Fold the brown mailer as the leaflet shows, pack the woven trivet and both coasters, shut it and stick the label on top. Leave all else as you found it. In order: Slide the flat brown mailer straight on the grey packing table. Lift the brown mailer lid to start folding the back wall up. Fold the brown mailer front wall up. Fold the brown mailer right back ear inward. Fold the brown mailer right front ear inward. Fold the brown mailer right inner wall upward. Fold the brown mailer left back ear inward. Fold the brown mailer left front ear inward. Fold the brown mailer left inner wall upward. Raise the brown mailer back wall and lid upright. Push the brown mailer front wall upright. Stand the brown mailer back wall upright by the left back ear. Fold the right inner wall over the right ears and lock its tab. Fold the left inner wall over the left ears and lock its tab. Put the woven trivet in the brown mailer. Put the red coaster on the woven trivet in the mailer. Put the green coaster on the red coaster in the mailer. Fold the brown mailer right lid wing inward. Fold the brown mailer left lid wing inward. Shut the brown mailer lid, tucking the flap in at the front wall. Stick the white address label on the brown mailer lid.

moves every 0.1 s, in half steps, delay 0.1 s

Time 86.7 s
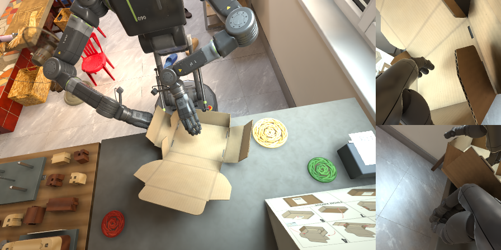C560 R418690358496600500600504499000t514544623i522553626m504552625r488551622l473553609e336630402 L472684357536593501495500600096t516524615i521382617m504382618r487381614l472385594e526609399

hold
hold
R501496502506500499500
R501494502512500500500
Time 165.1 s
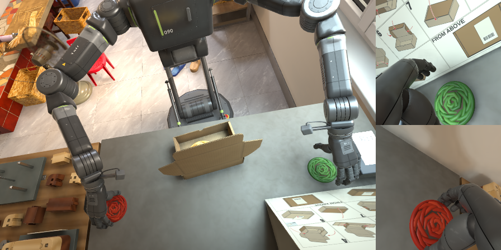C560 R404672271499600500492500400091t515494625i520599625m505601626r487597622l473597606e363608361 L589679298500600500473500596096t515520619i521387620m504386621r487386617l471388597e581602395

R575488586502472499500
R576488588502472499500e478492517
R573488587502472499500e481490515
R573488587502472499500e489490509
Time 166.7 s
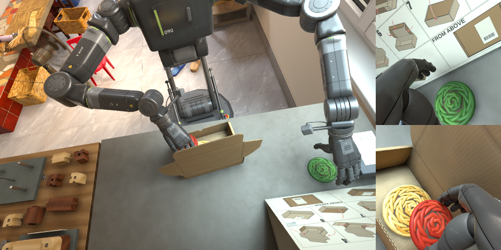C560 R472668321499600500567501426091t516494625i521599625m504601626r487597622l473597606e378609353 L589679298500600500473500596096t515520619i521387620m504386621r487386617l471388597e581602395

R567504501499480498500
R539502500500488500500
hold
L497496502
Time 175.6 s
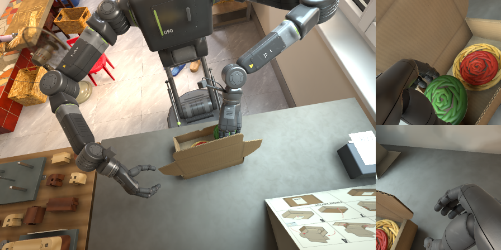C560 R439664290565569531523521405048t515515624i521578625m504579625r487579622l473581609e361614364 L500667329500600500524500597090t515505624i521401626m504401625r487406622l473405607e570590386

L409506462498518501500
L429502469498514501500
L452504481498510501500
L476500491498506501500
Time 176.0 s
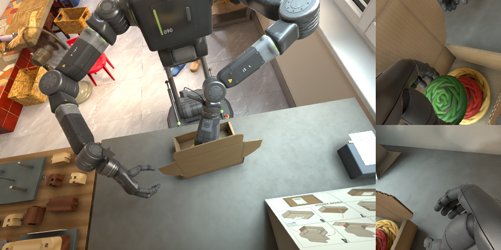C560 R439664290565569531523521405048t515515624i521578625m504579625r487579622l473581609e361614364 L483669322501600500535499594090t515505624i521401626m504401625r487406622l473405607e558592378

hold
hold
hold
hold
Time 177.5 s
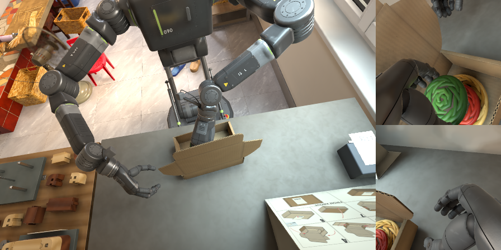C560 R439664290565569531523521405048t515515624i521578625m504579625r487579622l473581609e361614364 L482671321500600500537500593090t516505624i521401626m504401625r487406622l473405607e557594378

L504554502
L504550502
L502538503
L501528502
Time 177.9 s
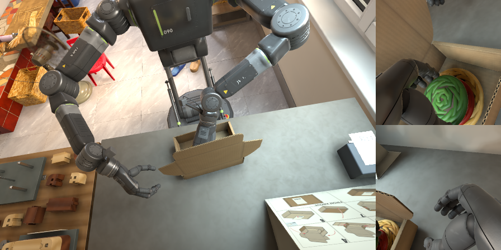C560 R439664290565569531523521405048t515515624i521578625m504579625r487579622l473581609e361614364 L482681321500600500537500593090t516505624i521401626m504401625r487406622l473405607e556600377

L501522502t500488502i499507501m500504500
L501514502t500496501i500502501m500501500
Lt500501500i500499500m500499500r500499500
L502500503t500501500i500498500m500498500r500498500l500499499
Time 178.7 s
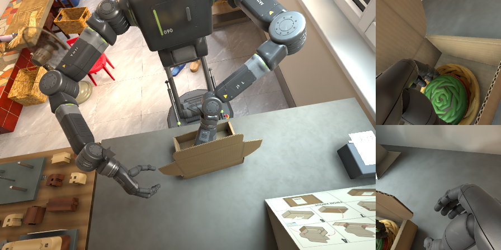C560 R439664290565569531523521405048t515515624i521578625m504579625r487579622l473581609e361614364 L482685321500600500537500593096t516509624i521397625m504398625r487403622l472403606e556603377

Lr500490499l500493496
Lm500498499r500493499l499493496
hold
hold
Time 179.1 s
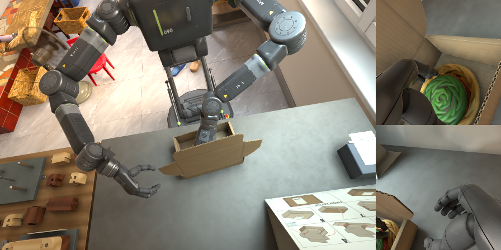C560 R439664290565569531523521405048t515515624i521578625m504579625r487579622l473581609e361614364 L482685321500600500537500593096t516514622i521396625m504392624r487392621l472396602e556603377

hold
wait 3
R506498490500502500500 L501480502
R510498473 L499460503500502500500t499497501i500502501m500502501r500503501l500502502
R521500456 L496440505500512500500t499492502i500508500m500508501r500508501l500507504e505452501
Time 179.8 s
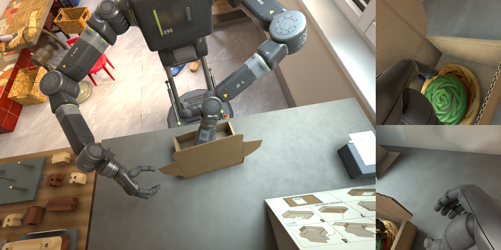C560 R440664288565569531522521405048t515515624i521578625m504579625r487579622l473581609e363615363 L482682321500600500537500593096t515514622i521396625m504392624r487392621l472395602e556601377

R532502447 L492438507500522500500t500489502i500511500m500512501r500512501l500509505e506446503
R546504455 L491458508500524500500t500488501i500511499m500511500r500512500l500506503e504460502
R552506475 L492492509500522500500t500486501i500511500m500512500r500512500l500506503e497488499
R548504495 L493522508500514500500t500487500i500513500m500512500r500512500l500508503
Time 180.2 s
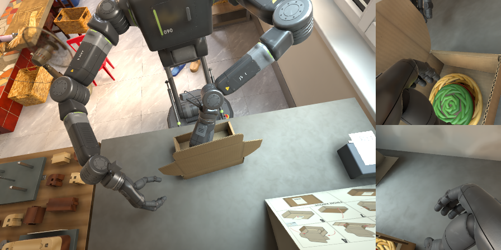C560 R448666279565569531523521405048t515515624i521578625m504579625r487579622l473581609e375617356 L480674322500600500551500586077t515500624i521410625m504406625r487406621l472405607e557594377

R538500506 L498534504t500487500i500513500m500512500r500512500l500512502
R521500509 L500528504t500488500i500512500m500512500r500512500l500511501
Lt500489500i500512500m500512500r500512500l500511500
Lt500490500i500510500m500512500r500512500l500511500
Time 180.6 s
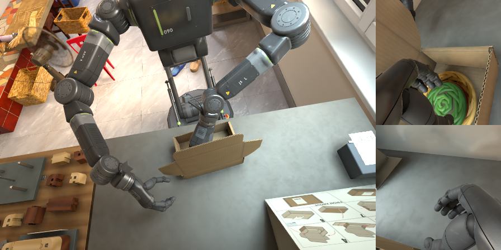C560 R453666279565569531522521405048t515515624i521578625m504579625r487579622l473581609e377617355 L479680323500600500553500585050t515487624i521424625m504419625r487419622l472418609e556597377

Lt500491500i500505500m500512500r500511500l500511500
Lt500492500i500503500m500505500r500505500l500505500
Lt500497500m500504500r500504500l500504500
Lt500497500
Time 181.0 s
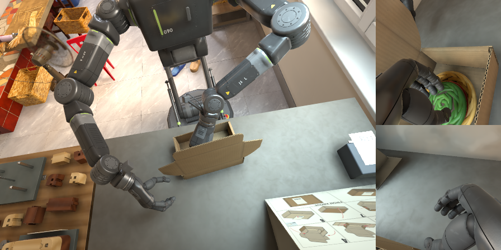C560 R452666279565569531522521405048t515515624i521578625m504579625r487579622l473581609e377617356 L480679323500600500553500585029t515476624i521432625m504431625r487431622l472429609e556597377

R504496502 Lt500497499i500502500m500503500
Lt500498500i500501500m500501500
hold
Li500499500
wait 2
L501504502
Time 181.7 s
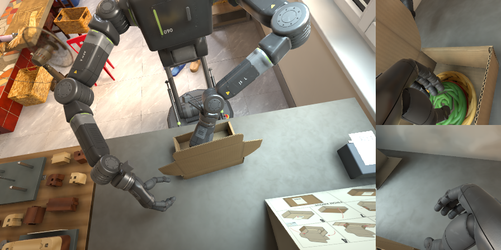C560 R453666279565569531522521405048t515515624i521578625m504579625r487579622l473581609e377617355 L480679323500600500553500585026t515474624i521433625m504433625r487432622l472430609e556597377

L501512502
L500518504
L500518504
L500518504
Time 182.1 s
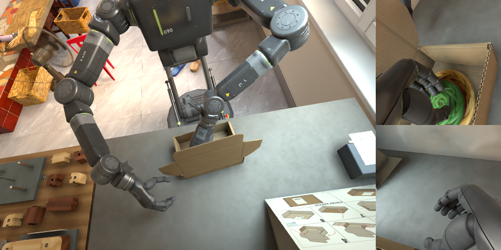C560 R453666279565569531522521405048t515515624i521578625m504579625r487579622l473581609e377617355 L479682323500600500553500585026t515474624i521433625m504433625r487432622l472430609e556600377

R503498505r500499500 L502518503
R503498517t500501500i500499500m500499500
R502498531t500502500m500498500r500498500l500499500
R503498545t501506500i500497500m500499500r500499500
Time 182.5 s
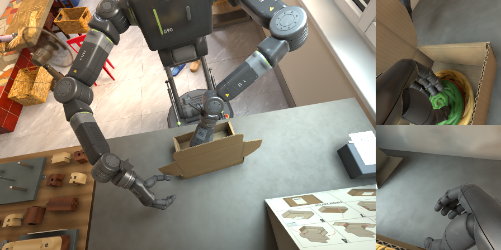C560 R453666282565569530522521405047t515515624i521578625m504578625r487578622l473581609e376617356 L479683323500600500553500585026t515474624i521433625m504433625r487432622l472430609e556600377

R508498551500498500500t501514498i500493499m500497499l500499500 L503518505
R515498551t501499500i500499500m500499500
R525498548t502493500i500502500m500500501e476486511
R534498543500500500500t502487502m500501501e488484502
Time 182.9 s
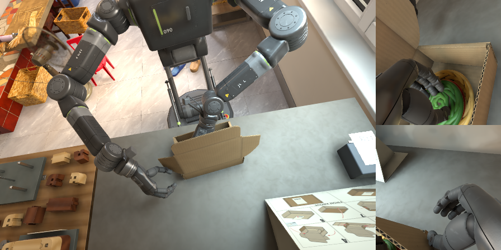C560 R455666292565570531523521405036t514525623i521575625m504576625r487578622l473580609e368615360 L479683323500600500553500585026t515474624i521433625m504433625r487432622l472430609e555600377

R542496538t502487501
R546496531t503488501 Lt501498500
R545496523t504490501i500499500m500499500r500499500l500499500 Li501499501m500499500
R540496514
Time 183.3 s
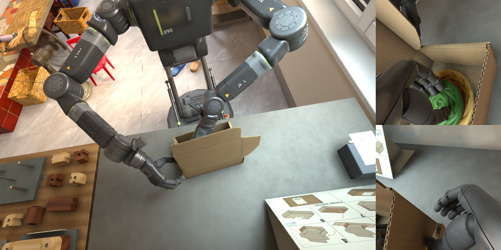C560 R462666298565569531523521405048t513513624i521577625m504577626r487577622l473580609e369613359 L479683323500600500553500585026t515474624i521433625m504433625r487432622l472430609e556600377

R536496507t503501501i500498500m500497500r500497500l500498500
R532496503t502505500i500497500m500497500r500497500l500496500
R532496500t501509500i500495500m500494500r500495500l500494500 Lm500501500
R530496496t501501500m500494500r500494500l500496500
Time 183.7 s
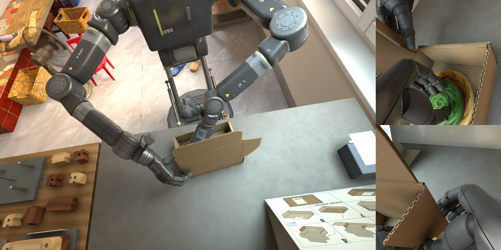C560 R468666299565569531523521405042t514516625i521573625m504573626r487574622l473576609e372613357 L479682323500600499553501585027t515474624i521433626m504432625r487432622l472430609e556600377

R528496493t501499500i500495500m500494500r500495500l500496500
R519496496i500495500m500494500r500494500l500495500 Lt501497500
R509494499m500494500r500494500
R503496501i500495500m500494500r500494500l500495500
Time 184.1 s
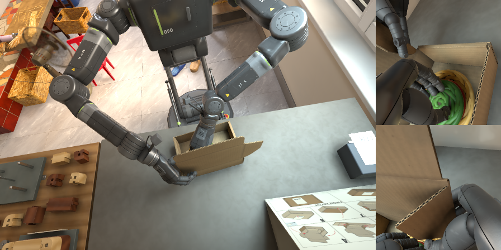C560 R472665298565569531523521405038t513513625i521568625m504565626r487567622l473570609e375613355 L479682323500600499553501585026t515474624i521433626m504433625r487432622l472430609e556600377

Ri500495500m500494500r500494500l500495500 Li500499500
Rm500499499r500500499l500495500
Ri500495500l500495500
Ri500495500r500501499l500495500
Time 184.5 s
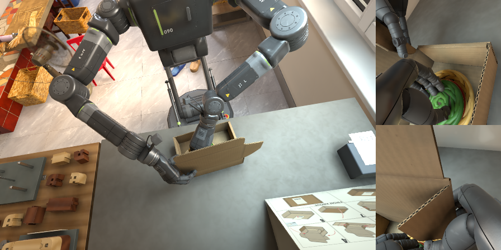C560 R472665298565569531523521405035t513512625i521562625m504564626r487565622l473564609e375613355 L479683323500600500553500585026t515474624i521433625m504433625r487432622l472430609e556600377

Rt502512499i500497499m500496499r500499500l500499500
Rt503529494i499489496m501491497r500498499l500498499
Rt505545485i499481491m501488495r501495499l501497499
Rt505543483i499478490m501486494r501495498l501496499 Li499499500
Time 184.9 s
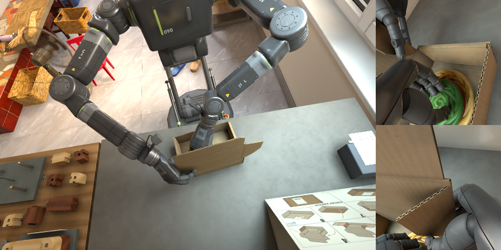C560 R472665298565569531523521405009t515533621i520556624m504559624r488563621l473562609e375613355 L479683323500600500553500585026t515474624i521433625m504433625r487432622l472430609e556600377

R497496502t502519493i500487495m500492497r500498500
R490498506t500498501i499498499m500499500r499501500l500501500 Lt501498501
R480498509t499489503i499503501m500503501r499503501l499502500
R468500509t499489502i500504501m500504500r500504500l499503500 L503508505
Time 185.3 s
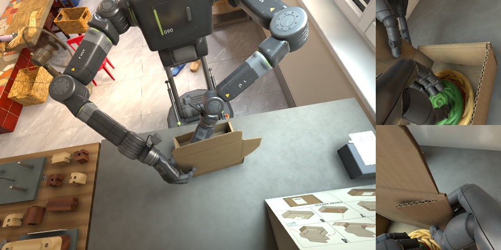C560 R471665298565569531523520405009t515534622i521556624m505560625r487563621l473562609e374613356 L479682323500600500553500585024t516471624i520432625m504433625r487432622l472430609e556600377

R456502504t499491501i500504500m500503500r500504500l500504500 L502498503t500501500i501500500e500494500
R447504496t500495500i500503500m500502500r500503500l500504500 L501488502500498500500t500503500e500488500
R439502491t501494501i499508500m500506500r500507500l500508500 L501480502e500484500
R444498491t501488501i499516501m499514500r500510500l500513500 L502482503t499502500i500501500
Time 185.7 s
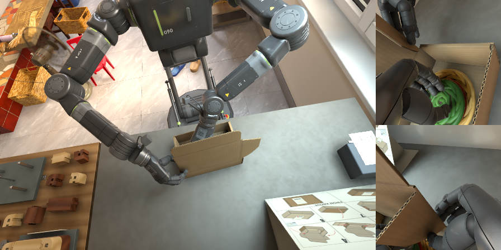C560 R461666297565569531523521405026t514523623i521563624m505565625r487569621l473567609e368613359 L479681323500600500552500585025t516473625i521432625m504433625r487432622l472430609e556598377

R454498492t501491501i500514501m499512500r500508500
R472498495t500496500l500508500
Rt500501500m500502500
hold
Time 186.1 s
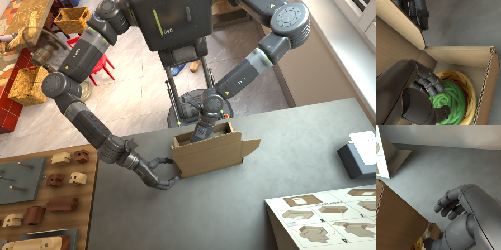C560 R455666296565569531523521405046t515515624i521576625m504577625r487576621l473579609e365614362 L479680323500600500552500585025t515473625i521433625m504433625r487432622l472430609e556597377

Rt500502501
Rr500501501
R500498504t500502500i500498500m500498500r500498501l500497500 L501496502
R495496519498498504500t500505500i500495500m500495500r500495500l500494500e490486503 L501482502
R486494536495496507500t500505500i500495500 L502464503t500502500i500498500m500498500r500498500l500498500
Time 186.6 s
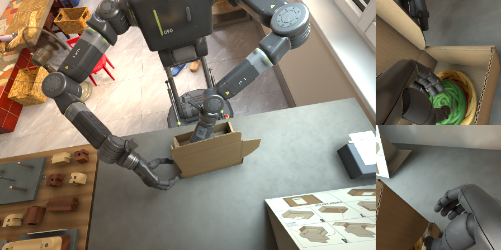C560 R454666296565569531523521405043t515518624i521576625m504576625r487576622l473578609e364613362 L479680323500600500552500585025t515473625i521433625m504433625r487432622l472430609e556597377

R472486564490492510500t500504500i500495500m500495500r500495500l500495500 L513442506502498503500t500508500i500493500m500492500r500492500l500493500
R462484586487490514500t500504500m500496500 L528434509504492507500t500511500i500489500m500489500r500489500l500489500
R464482599486486520500t501509498i500495499 L558444513506484515500
R476484595482482522500t500501500i500499500m500499500 L583470520510476522500e577492550
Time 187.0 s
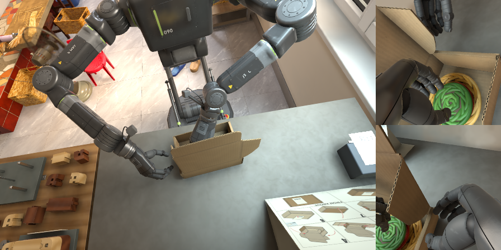C560 R449665307559575529526517405033t515522624i521570625m504571625r487571622l473572609e356609367 L482670324498600501550500586038t515479625i521427625m504426625r487426622l472424610e560591379

R502490572482476522500t500506499i500496500m500498500 L598488522512472525500e587502563
R526494550482470522500t499497501i500501500m500500501 L601492520514472524500e579504565
R542496533482468522500i500501500m500500501 L600492521514472524500e576506572
R543498531481468520500m500501500 L600492521514472524500e572504577
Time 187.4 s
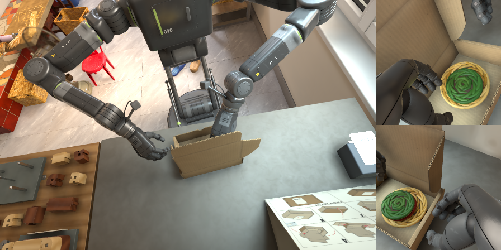C560 R447663322543586527538510408025t515527624i521567625m504569625r487570622l473572609e351605372 L499666328482598507534500594048t515484625i521422625m504422625r487421622l472419609e576591391

R543498531481468520500 L599490524512470525500e567506581
R544498532481468520500 L597490525512470525500e556508578
R548498528480470518500 L590490513513472527500
R553500520480470518500t500502500i500498500m500498500r500498500l500498500 L582494494513474527500
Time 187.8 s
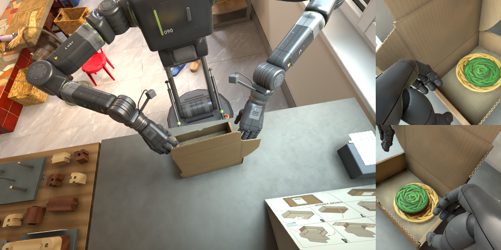C560 R456663328522595522559505419030t515524624i521569625m504569625r487570622l473572609e359604364 L520664333461591510512495599048t515484625i521422625m504422625r487421622l472419609e591592410

R563508510479470516500t501506499 L571500466512472525500
R576512496478468515500t500502500i500499500e574494448 L559502446510472526500
R586516485478468515500e589498447 L550502430509472527500
R589518482478470515500e597502452 L547504425509474527500
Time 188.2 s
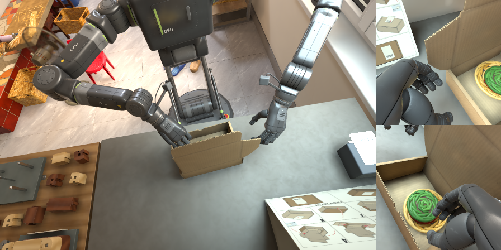C560 R469666328508599511574501433024t515528624i521567625m504568625r487568622l473570609e374604354 L533664325443582507495488599048t515484625i521422625m504422625r487421622l472419609e593599412

R574532485483476510500e578514467 L543504418508474526500
R551550492487482505500 L535506413508476523500
R523558496 L509508414504482516500
R506550499 L479508422
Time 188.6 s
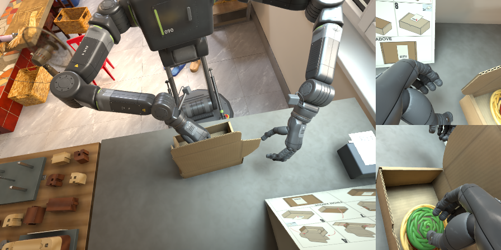C560 R482672325500600501583501445026t515527624i521568625m504568625r487568622l473570609e385606350 L541665310430571502482481597048t515484625i521422625m504422625r487421622l472419609e589605406

R497530499 L459506448
R497512502500500500500 L454504476e471496466
L469500495e488490486
hold
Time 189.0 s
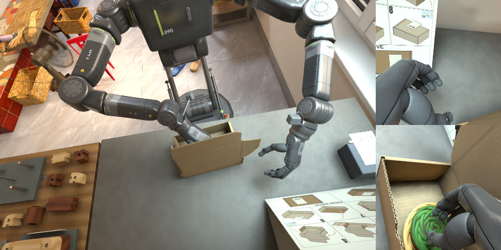C560 R483679325500600500584500446026t515527624i521568625m504568625r487568622l473570609e387610350 L534666298428569500480479596048t515484625i521422625m504422625r487421622l472419609e581607396

hold
hold
hold
hold
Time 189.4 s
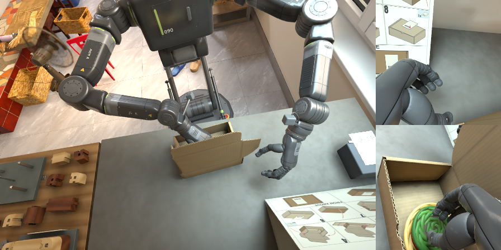C560 R483679325500600500584500446026t515527624i521568625m504568625r487568622l473570609e387610350 L533667298428569499479480596048t515484625i521422625m504422625r487421622l472419609e581607396

hold
R497498502 L497496502
R496498500
hold
R498498501 L497498502
hold
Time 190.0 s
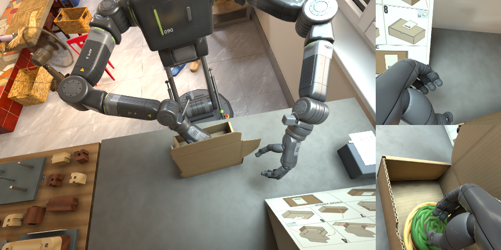C560 R483679325500600500584500446026t515527624i521568625m504568625r487568622l473570609e387610350 L533666298428569499479480596048t515484625i521422625m504422625r487421622l472419609e581607396

hold
R498504501
R498512501
R498518501
R498518501
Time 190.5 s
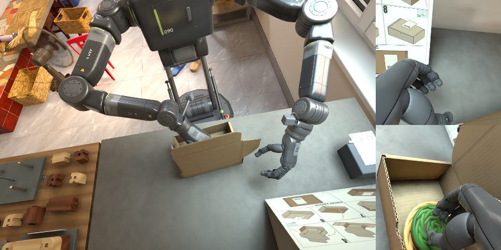C560 R483681325500600500584500446026t515527624i521568625m504568625r487568622l473570609e387612350 L533666298428569499479480596048t515484625i521422625m504422625r487421622l472419609e581607396

R497518499
R497516499 L498498504i500501500r500501500l500501500
L492498514
L483498526t500499500i500502500m500501500
